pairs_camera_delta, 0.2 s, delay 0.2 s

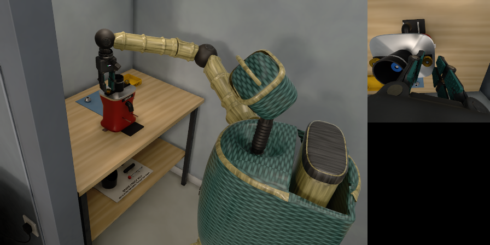R -362 -173 1483, -10 81 57, -80 28 -54, 31. Base. Camera 991, 10 -81 -57

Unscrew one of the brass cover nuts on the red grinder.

position x=+0 y=-1 z=-1 rotation rx=-5.0 ry=+39.5 rz=+27.8 | base forward=+0 left=+0 turn_left=+0.0
